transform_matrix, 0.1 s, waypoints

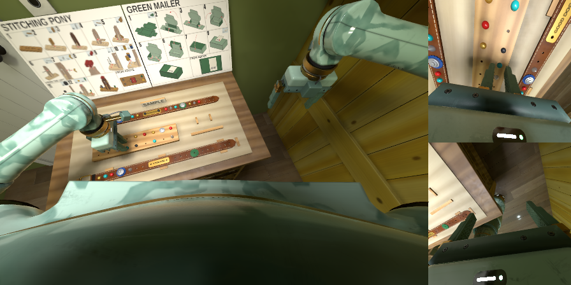R 408 -240 1028, -1 0 -100, 0 -100 0, 110. L 316 345 901, -1 0 -100, -96 -28 1, 22. Base. Camera 110 0 1397, 40 0 -91, 0 -100 0
right matrix: 1.000 -0.001 -0.011 0.408 -0.001 -1.000 0.002 -0.240 -0.011 -0.002 -1.000 1.028; gripper: 0.110
left matrix: 0.277 -0.961 -0.009 0.316 -0.961 -0.277 0.002 0.345 -0.004 0.008 -1.000 0.901; gripper: 0.022
base: 0.000 0.000 0.000

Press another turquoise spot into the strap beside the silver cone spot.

right matrix: 1.000 0.000 0.000 0.409 0.000 -1.000 0.000 -0.240 0.000 0.000 -1.000 1.028
left matrix: 0.279 -0.960 -0.006 0.316 -0.960 -0.279 0.002 0.345 -0.004 0.005 -1.000 0.901
